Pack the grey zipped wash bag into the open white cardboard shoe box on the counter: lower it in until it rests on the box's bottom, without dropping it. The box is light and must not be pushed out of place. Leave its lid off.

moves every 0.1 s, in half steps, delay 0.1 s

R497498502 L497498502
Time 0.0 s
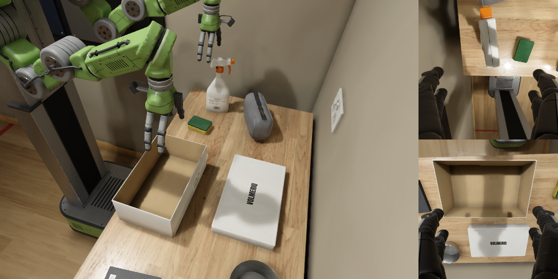C546 R476633386500600500530500595126t518426647i518574647m482574647r482426647e409595415 L508632505500600500470500405126t518574647i518426647m482426647r482574647e436596521

R490498488500504500500 L503496493501506497500
R479498464500508500500e499510479 L512492482501518490500e508502495
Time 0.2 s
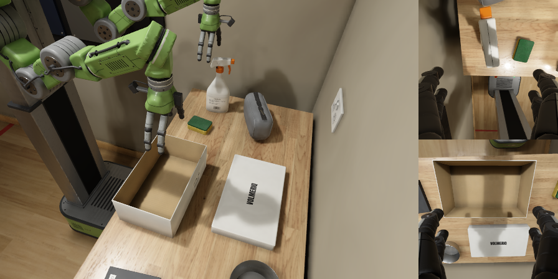C546 R476632386500600500531500595126t518426647i518574647m482574647r482426647e409595415 L508632505500600500469500405126t518574647i518426647m482426647r482574647e436596521

R464500437500514500500 L523488469502530484500
R451500417500520500500 L531484456506540480500
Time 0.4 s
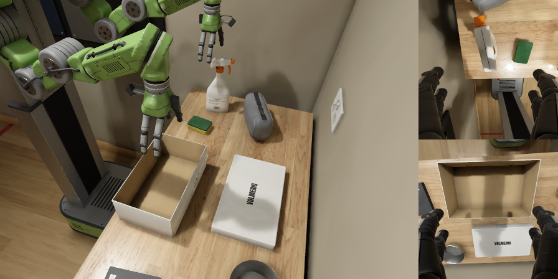C546 R473633381500600500534500594126t518426647i518574647m482574647r482426647e408596413 L510632502504600500462502408126t518574647i518426647m482426647r482574647e437597520

R441498405500524500500 L536484448508546476500
R435500404500526500500 L536490448508548476500
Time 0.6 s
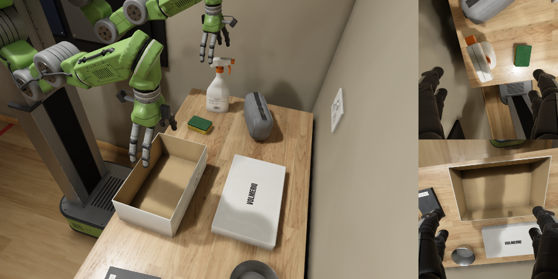C546 R468632371500600500542500591126t518426647i518574647m482574647r482426647e406597409 L514630497512599501448508415126t518574647i518426647m482426647r482574647e438598517

R431498409500524500500 L537492450511548476500
R428498415500524500500 L538492452512548475500
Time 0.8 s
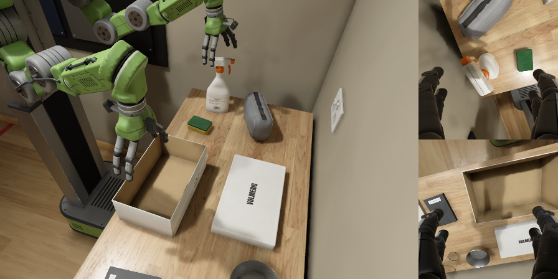C546 R462633361500600501550499587126t518426647i518574647m482574647r482426647e403597404 L519629492520598502435515426126t518574647i518426647m482426647r482574647e440603514

R424498420498524501500 L538496452514548474500
R421498423498524501500 L539500453517546475500e508526468
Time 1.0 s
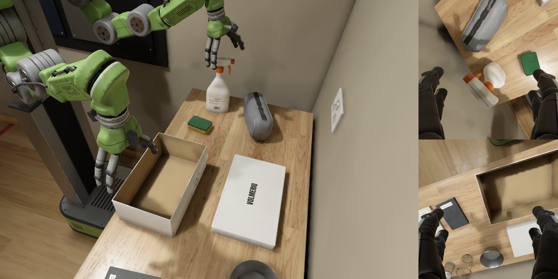C546 R454633351500600501558499582126t518426647i518574647m482574647r482426647e400597399 L524628486529596503424525439126t518574647i518426647m482426647r482574647e442606510

R417496428498524501500 L539502453518544476500
R414498430498524501500 L538504452521544477500
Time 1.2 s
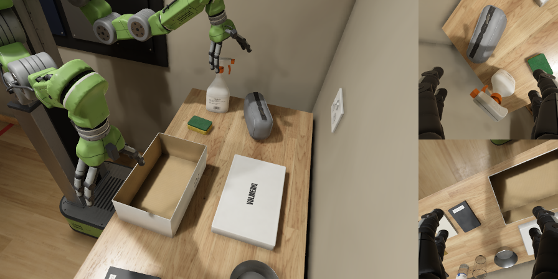C546 R446633343500600501565499576126t518426647i518574647m482574647r482426647e396597396 L528629481538593504418535455126t518574647i518426647m482426647r482574647e443609507

R417498439498522501500 L535506455521540477500
R427498450500520500500 L531506463520534480500
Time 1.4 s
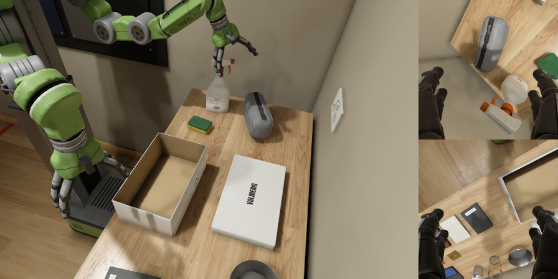C546 R437633335500600500571500570126t518426647i518574647m482574647r482426647e392597392 L533629476545589504415545471126t518574647i518426647m482426647r482574647e444611503

R443498463500516500500 L525506472515528483500
R456498476498512501500 L519506481511520488500
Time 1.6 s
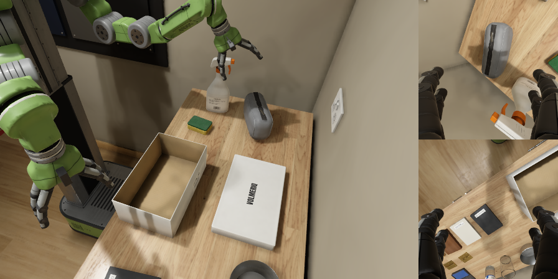C546 R430633329500600501576499565126t518426647i518574647m482574647r482426647e389597389 L536630472552585505416552485126t518574647i518426647m482426647r482574647e444614501

R473496489 L511504491507512493500
R487496499
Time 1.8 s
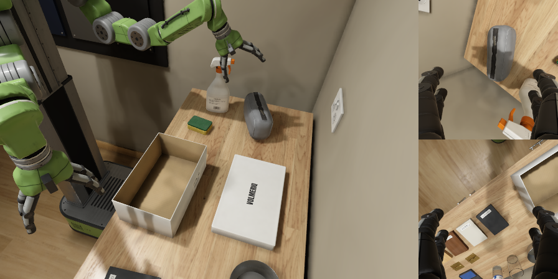C546 R426633326500600500578500562126t518426647i518574647m482574647r482426647e387597387 L538630469555583505417555492126t518574647i518426647m482426647r482574647e444615499

R498498504500500500500
R499498506
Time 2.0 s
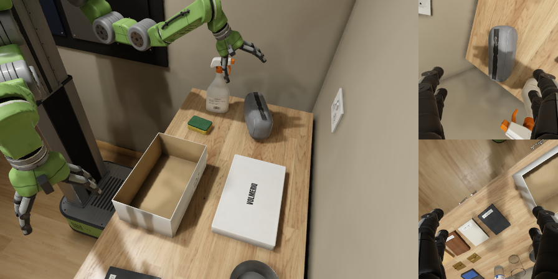C546 R426633326500600500578500562126t518426647i518574647m482574647r482426647e386597387 L539630469556583505417556494126t518574647i518426647m482426647r482574647e444615499

hold
hold
hold
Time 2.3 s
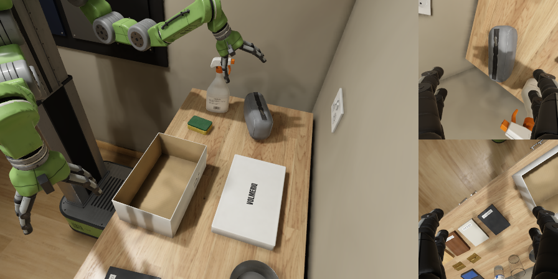C546 R426633326500600500578500562126t518426647i518574647m482574647r482426647e386597387 L539630469556583505417556494126t518574647i518426647m482426647r482574647e444616499

R497496507 L496498505
hold
hold
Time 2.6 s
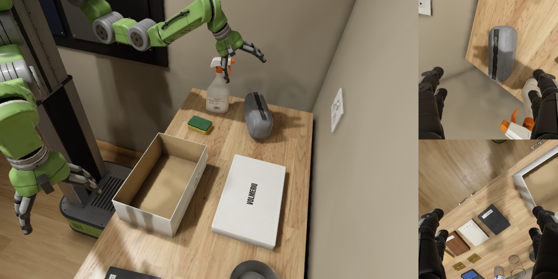C546 R426632326500600500578500562126t518426647i518574647m482574647r482426647e386597387 L539630469556583505417556494126t518574647i518426647m482426647r482574647e444616499

hold
L498498504
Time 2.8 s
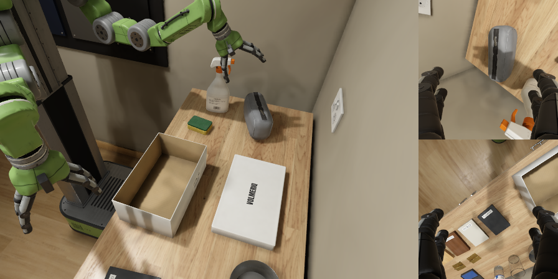C546 R426632327500600500578500562126t518426647i518574647m482574647r482426647e386597388 L539630470556583505417556494126t518574647i518426647m482426647r482574647e444616499

hold
R498506504 L498506504
R498520504e502522499 L498522504e503526498
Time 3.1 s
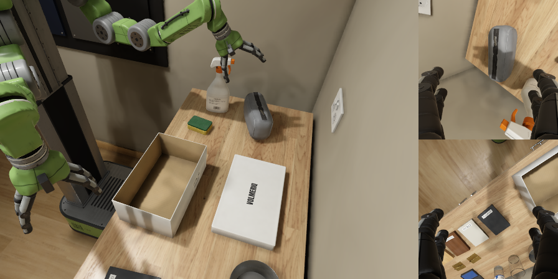C546 R426632327500600500578500562126t518426647i518574647m482574647r482426647e386597388 L539630470556583505417556494126t518574647i518426647m482426647r482574647e444616499

R498536504e502538499 L498538504e505544497
R497548502e502550499 L499550503e503550498
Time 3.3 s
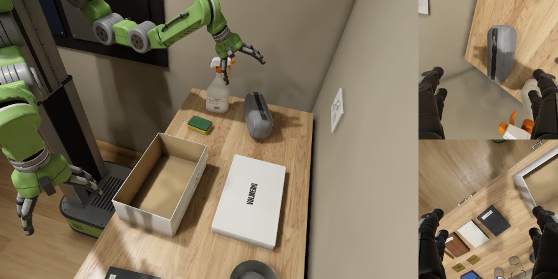C546 R425636327500600501578500562126t518426647i518574647m482574647r482426647e386599388 L538634470556583505417556494126t518574647i518426647m482426647r482574647e444618499

R498556501e502556499 L499554503e500550500
R499556503e502556499 L497556502e500552500
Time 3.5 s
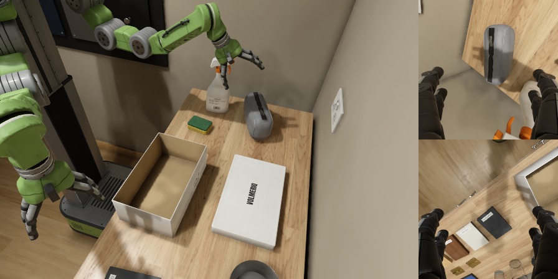C546 R425642327500600500578500562126t518426647i518574647m482574647r482426647e386604388 L539639470556583505417556494126t518574647i518426647m482426647r482574647e444624499

R498546504e503550498 L497548502e500548500
R496538505e503546498 L498542504e502542499
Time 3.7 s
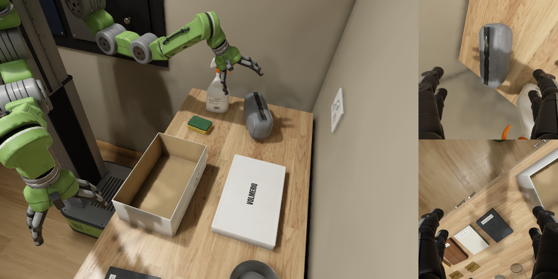C546 R426648327500600500578500562126t518426647i518574647m482574647r482426647e386610388 L539645469556583505417556494126t518574647i518426647m482426647r482574647e444629499

R498538504e503544498 L498540504e502540499
R498538504e503542498 L498538504e502540499
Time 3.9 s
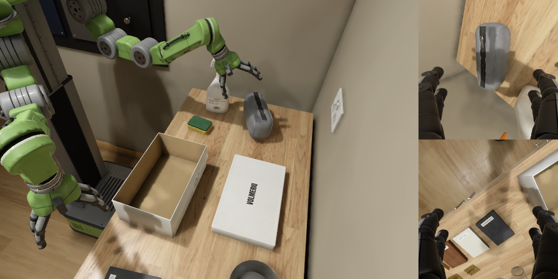C546 R425652327500600500578500562126t518426647i518574647m482574647r482426647e386615388 L539650470556583505417556494126t518574647i518426647m482426647r482574647e444634499

R499530503e503532498 L499530503e503534498
R499514503e503518498 L499514503e505518497
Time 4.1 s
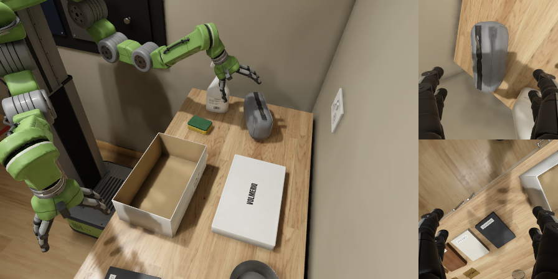C546 R425656327500600500578500562126t518426647i518574647m482574647r482426647e386619388 L538654470556583505417556494126t518574647i518426647m482426647r482574647e444639499

Re505508497
hold
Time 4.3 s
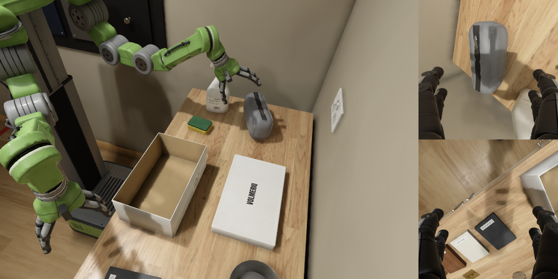C546 R426657327500600500578500562126t518426647i518574647m482574647r482426647e386621388 L539655469556583505417556494126t518574647i518426647m482426647r482574647e444641499

hold
hold
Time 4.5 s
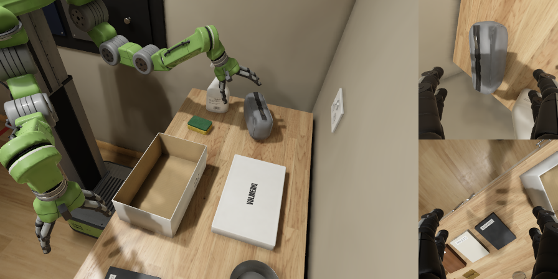C546 R425657327500600500578500562126t518426647i518574647m482574647r482426647e386622387 L539655470556583505417556494126t518574647i518426647m482426647r482574647e445641499

L511520502
L527542501
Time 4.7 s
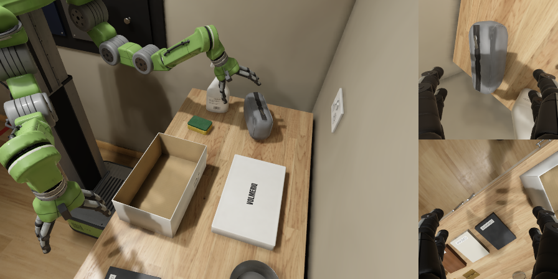C546 R425657327500600500578500562126t518426647i518574647m482574647r482426647e386622387 L539655470556583505417556494126t518574647i518426647m482426647r482574647e445641499

L542566502
L552576502
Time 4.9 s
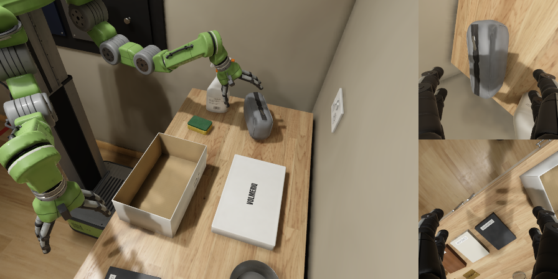C546 R425657327500600500578500562126t518426647i518574647m482574647r482426647e386622387 L543661470555583505417556494126t518574647i518426647m482426647r482574647e446642499

L555586504499500498500
L555584504
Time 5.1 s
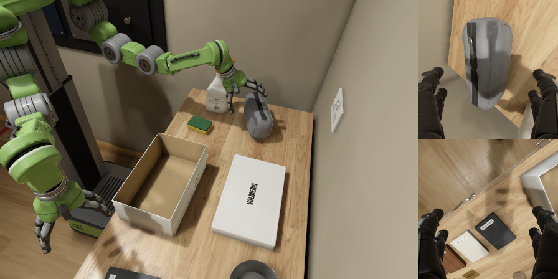C546 R426657327500600500578500562126t518426647i518574647m482574647r482426647e386622387 L549670470555583505417555493126t518574647i518426647m482426647r482574647e448642500

L548576504
L541562504t500497500i500503500m500503500r500497500
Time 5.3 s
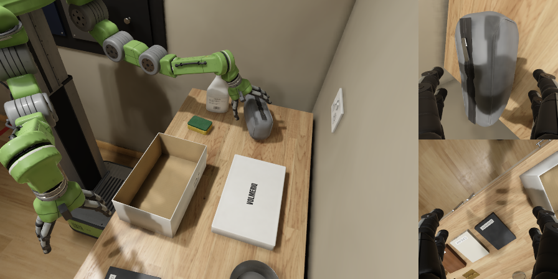C546 R426657327500600500578500562126t518426647i518574647m482574647r482426647e386622387 L555679470555583505417555493126t518574647i518426647m482426647r482574647e450642500

L529546505t500492500i500509500m500509500r500491500
L520532506t500488500i500512500m500512500r500488500
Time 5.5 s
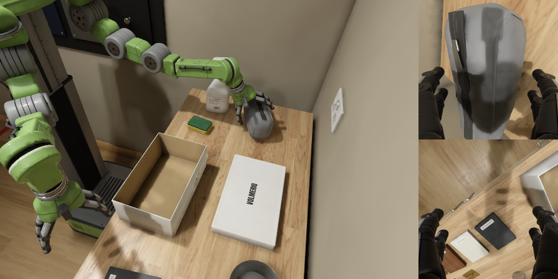C546 R426657327500600500578500562126t518426647i518574647m482574647r482426647e386622387 L559685470555583505417556493126t518572647i518428647m482428647r482572647e453640500

L509516503t500490500i500511500m500511500r500489500
Lt500492500i500511500m500511500r500489500
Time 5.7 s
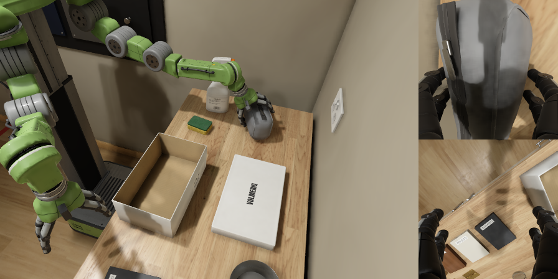C546 R426657327500600500578500562126t518426647i518574647m482574647r482426647e386622387 L561688470556583505417556493111t518564647i518437647m482437647r482563647e455638500

L497498502t500498500i500511500m500511500r500489500
Lt500506500i500499500m500499500r500500499
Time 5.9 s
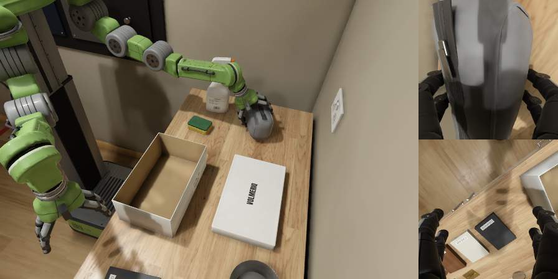C546 R425657327500600500578500562126t518426647i518574647m482574647r482426647e386622387 L561689470556583505417556493102t518560647i518442647m482442647r482559647e455637500

Lt500497501i500510501m500510501r500488501
Lt500486502i500524501m500523501r500475501
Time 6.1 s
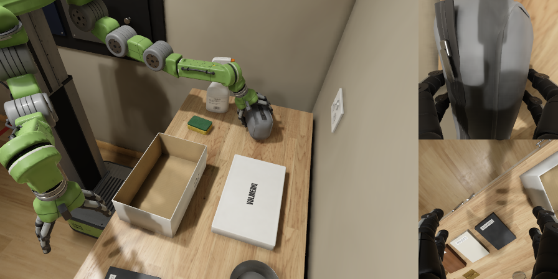C546 R426657327500600500578500562126t518426647i518574647m482574647r482426647e386622387 L561689470556583505417556493105t518564647i518442647m482442647r482559646e455637500

Lt500478502i500534498m500534498r500465499
Lr500465499
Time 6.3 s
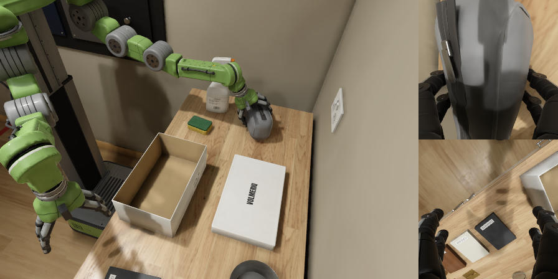C546 R426657327500600500578500562126t518426647i518574647m482574647r482426647e386622387 L561689470556583505417556493097t518560648i518447647m482447647r482557647e455637500

Li500528499m500528499r500465499
Lt500482501i500525499m500525499r500466498
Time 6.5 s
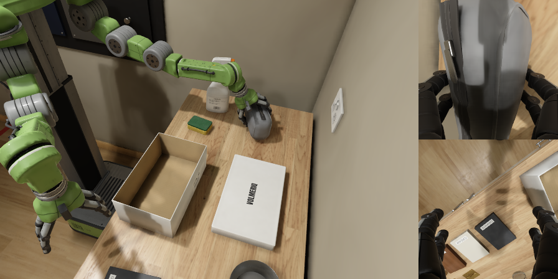C546 R425657327500600500578500562126t518426647i518574647m482574647r482426647e386622387 L561688470556583505418556493090t518557648i518451647m482451647r482555647e455637500

Li500523499
hold
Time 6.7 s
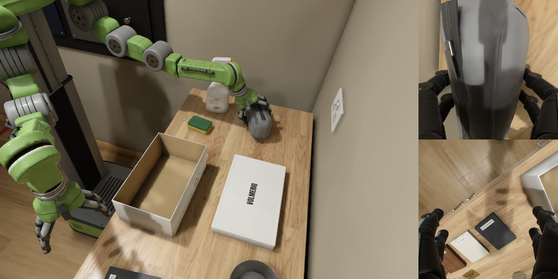C546 R425657327500600500578500562126t518426647i518574647m482574647r482426647e386622387 L561688470556583505418556493085t518555649i518454648m482454648r482552648e455637500

hold
Li500521498m500522498
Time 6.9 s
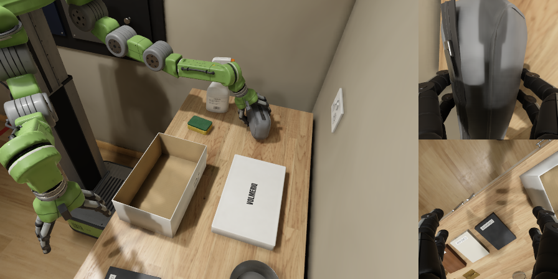C546 R425657327500600500578500562126t518426647i518574647m482574647r482426647e386622387 L561688470556583505418556493081t518552649i518455648m482455648r482550648e455637500

Lt500489500
hold
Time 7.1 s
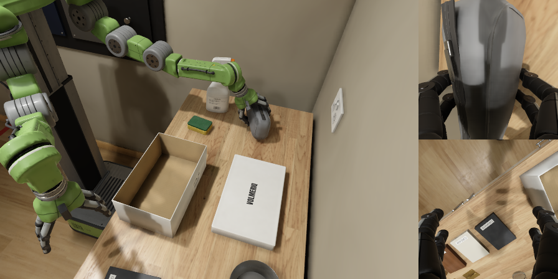C546 R425657327500600500578500562126t518426647i518574647m482574647r482426647e386622387 L561688470556583505418556493078t518551649i518457648m482456648r482548648e455637500

hold
hold
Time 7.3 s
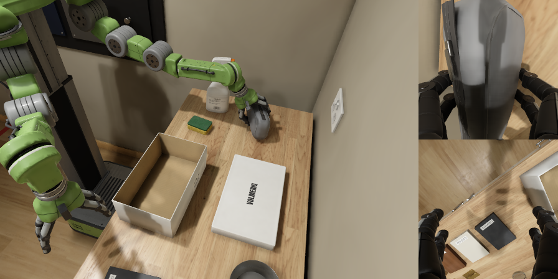C546 R425657327500600500578500562126t518426647i518574647m482574647r482426647e386622387 L561688470556583505418556493075t518550649i518458648m482458648r482547648e455637500

hold
Lm500517499
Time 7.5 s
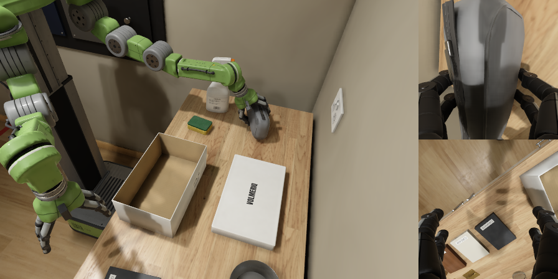C546 R425657327500600500578500562126t518426647i518574647m482574647r482426647e386622387 L561688470556583505418556493074t518549649i518459647m482459648r482546648e455637500

Li500516499
L498498504
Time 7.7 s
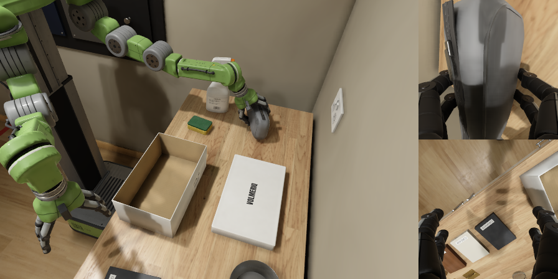C546 R425657327500600500578500562126t518426647i518574647m482574647r482426647e386622387 L561688470556583505418556493073t518548649i518460647m482459648r482546648e455637500

L497484502
L496466501498500501500
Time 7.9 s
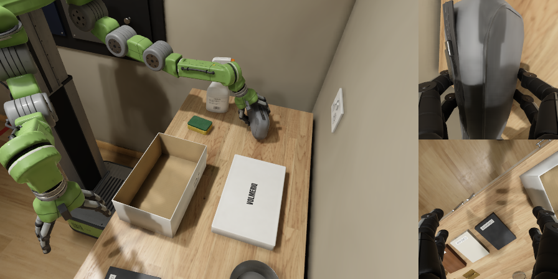C546 R425657327500600500578500562126t518426647i518574647m482574647r482426647e386622387 L561688470556583505417556493072t518548649i518460648m482460648r482545648e455637500

L490438495498502501500
L478416488500504500500
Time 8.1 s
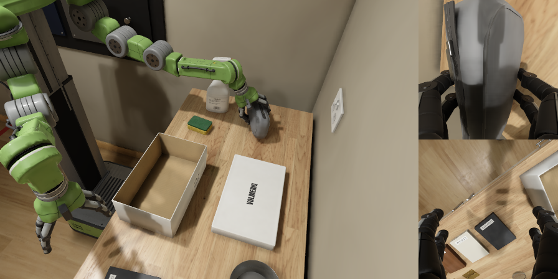C546 R426658327500600500578500562126t518426647i518574647m482574647r482426647e386622387 L561685470555583504417555493071t518548649i518461648m482461648r482545648e455637500

L461408473500508500500
L449406459499510498500
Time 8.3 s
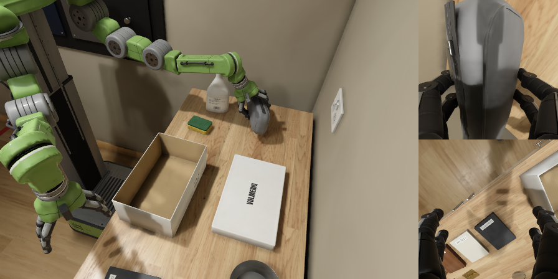C546 R426657327500600500578500562126t518426647i518574647m482574647r482426647e386622387 L559676468555583503417555495071t518548649i518461648m482461648r482545648e454635499

L440416448500512500500
L432428439500512500500i500513498
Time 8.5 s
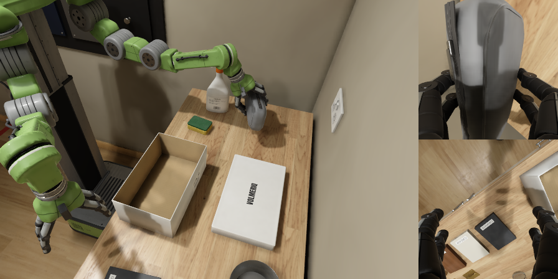C546 R425657327500600500578500562126t518426647i518574647m482574647r482426647e386622387 L553667462556583500417556498070t518548649i518462648m482461648r482545648e452635498

L427440435500510500500
L422448431500510500500m500514498
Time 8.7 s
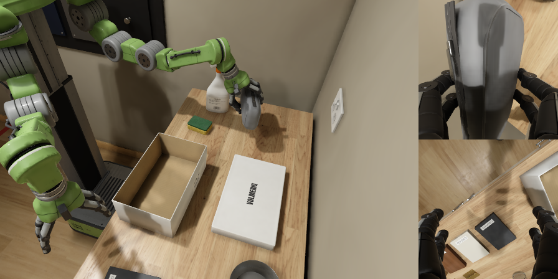C546 R425657327500600500578500562126t518426647i518574647m482574647r482426647e386622387 L546660455556583498417556502070t518548649i518462648m482461648r482545648e449634495

L421454430500510500500
L420458428500510500500e468494461
